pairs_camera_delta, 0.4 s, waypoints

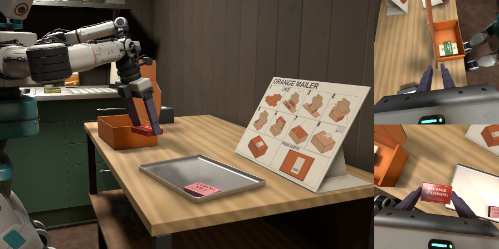R -128 13 1183, 24 90 38, 66 13 -74, 94. L -252 -215 1662, 20 95 -25, -90 7 -44, 27. Base. Camera 1169, 0 -98 -19

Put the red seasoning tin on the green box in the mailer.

R: position x=-57 y=-30 z=+136 rotation rx=+0.3 ry=+8.4 rz=+1.9 grip=-9 | L: position x=+0 y=+0 z=+0 | base forward=+0 left=+0 turn_left=+0.0
